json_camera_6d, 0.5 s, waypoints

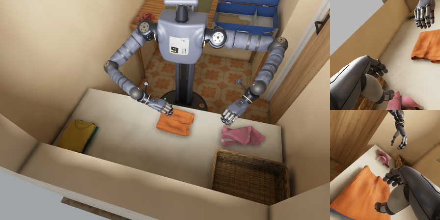R 6 7 1208, 39 60 70, 88 -1 -48, 59, tips 15 10 125, 21 84 125, 4 84 125, -13 84 122, -28 86 109. L 345 43 1073, -16 67 72, 81 -32 48, 46, tips 15 -16 124, 21 -77 125, 4 -77 125, -13 -78 122, -28 -80 110. Base. Camera 1110, -6 -56 -82
{"right": {"position": [0.006, 0.007, 1.208], "rotation": [0.277, -0.801, 0.530, 0.877, -0.015, -0.480], "gripper": 0.059, "thumb": [0.015, 0.010, 0.125], "index": [0.021, 0.084, 0.125], "middle": [0.004, 0.084, 0.125], "ring": [-0.013, 0.084, 0.122], "little": [-0.028, 0.086, 0.109]}, "left": {"position": [0.345, 0.043, 1.073], "rotation": [-0.559, -0.668, 0.491, 0.813, -0.324, 0.483], "gripper": 0.046, "thumb": [0.015, -0.016, 0.124], "index": [0.021, -0.077, 0.125], "middle": [0.004, -0.077, 0.125], "ring": [-0.013, -0.078, 0.122], "little": [-0.028, -0.080, 0.110]}, "base": [0.000, 0.000, 0.000]}

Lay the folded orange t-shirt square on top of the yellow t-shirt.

{"right": {"position": [-0.029, 0.007, 1.226], "rotation": [0.279, -0.799, 0.533, 0.805, -0.108, -0.584], "gripper": 0.063, "thumb": [0.015, 0.008, 0.125], "index": [0.021, 0.085, 0.125], "middle": [0.004, 0.086, 0.125], "ring": [-0.013, 0.085, 0.122], "little": [-0.028, 0.088, 0.109]}, "left": {"position": [0.345, 0.043, 1.074], "rotation": [-0.556, -0.669, 0.493, 0.815, -0.320, 0.484], "gripper": 0.046, "thumb": [0.015, -0.016, 0.124], "index": [0.021, -0.077, 0.125], "middle": [0.004, -0.077, 0.125], "ring": [-0.013, -0.077, 0.122], "little": [-0.028, -0.079, 0.109]}, "base": [0.001, 0.000, 0.000]}
